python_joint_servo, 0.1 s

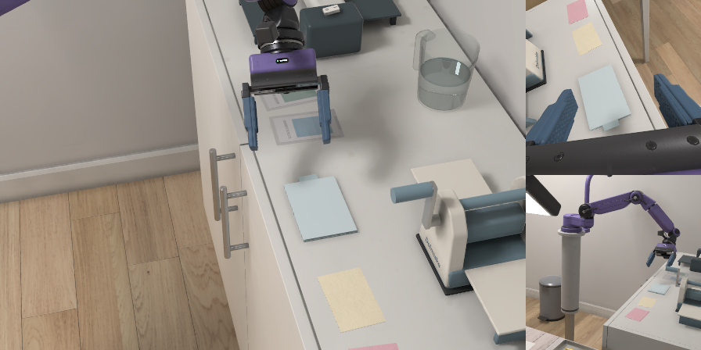R joints 19 -26 66 68 -53 74 -39, 588 -154 99, -11 -79 -60, -97 21 -10, 94. Camera 361 -1008 865, 15 71 -69, 97 -22 -1
arm.servo_j([0.327, -0.451, 1.146, 1.192, -0.931, 1.300, -0.679])
arm.gripper.move(0.094)

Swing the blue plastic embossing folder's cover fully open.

arm.servo_j([0.278, -0.431, 1.280, 1.080, -1.028, 1.305, -0.743])
